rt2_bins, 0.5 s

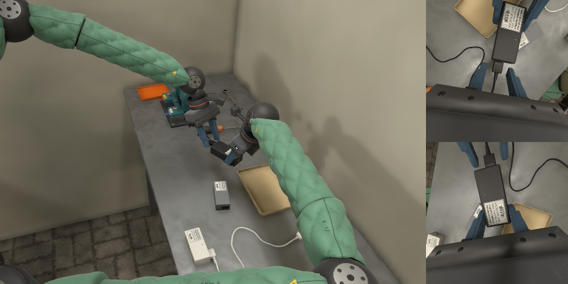R 774 -366 970, 10 38 -92, 97 -26 0, 45. L 808 -269 975, -12 -41 -90, -96 27 0, 40. Camera -8 -636 1712, 70 31 -64, 43 -90 4

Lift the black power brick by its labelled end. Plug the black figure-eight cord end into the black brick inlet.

0 126 101 126 128 128 111 183 133 149 175 128 128 128 162
